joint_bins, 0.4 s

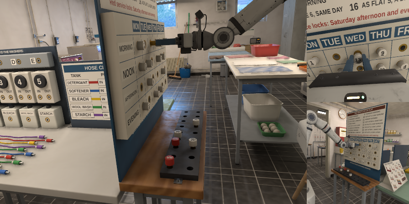R joints -12 8 120 8 -39 -3, 683 112 1226, 99 12 0, 12 -99 -6, 25. Torso joints 462. Camera 400 917 1249, 36 -89 -28, -93 -36 -7

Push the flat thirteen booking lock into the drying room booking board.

129 138 115 127 131 129 1 128
